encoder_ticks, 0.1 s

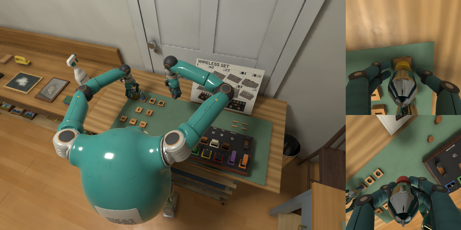R joints 92 64 -61 107 -81 98 26, 444 -189 234, -1 1 -100, -79 -61 0, 23, tips 0 -22 145, 12 18 147, -12 18 146. L joints 90 33 -80 54 -89 79 12, 598 127 52, -1 -1 -100, 89 -45 0, 51, tips 0 35 145, 12 -34 147, -12 -34 147. Torso joints 473. Base. Camera -306 -305 1118, 56 11 -82, 7 -99 -8
3090,2781,1351,3263,1127,3161,2344,23,0,-22,145,12,18,147,-12,18,146,3068,2418,1143,2658,1034,2947,2189,51,0,35,145,12,-34,147,-12,-34,147,473,0,0,2048

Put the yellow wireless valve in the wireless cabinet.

3089,2781,1351,3262,1127,3160,2343,8,0,-10,141,12,8,144,-12,9,143,3065,2417,1142,2656,1032,2943,2189,52,0,35,145,12,-35,146,-12,-35,147,473,0,0,2048
